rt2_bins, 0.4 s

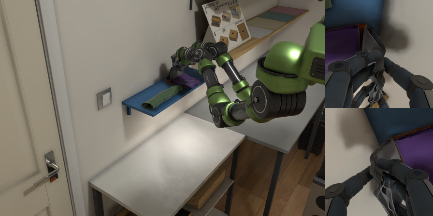R 784 -292 436, 69 2 -73, -70 28 -65, 0, tips 0 -11 146, 12 5 147, -12 6 147. L 779 -198 437, 64 -26 -72, 76 8 65, 0, tips 0 9 146, 12 -5 146, -12 -5 148. Camera -189 1071 1093, 55 -67 -50, -76 -64 1

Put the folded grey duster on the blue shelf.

0 115 127 115 130 133 127 255 128 128 128 128 128 128 128 128 128 116 127 116 129 135 126 255 128 128 128 128 128 128 128 128 128
